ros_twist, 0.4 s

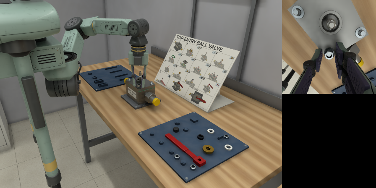R 552 -28 112, 0 0 -100, 82 -58 0, 26. Base. Camera 73 -834 534, 46 76 -46, 85 -52 0

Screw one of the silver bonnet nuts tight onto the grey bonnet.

twist: {linear: {x: -0.002, y: 0.002, z: -0.001}, angular: {x: 0.00, y: 0.00, z: 0.68}}
gripper: {position: 0.015}
cmd_vel: {linear: {x: 0.000, y: 0.000}, angular: {z: 0.000}}
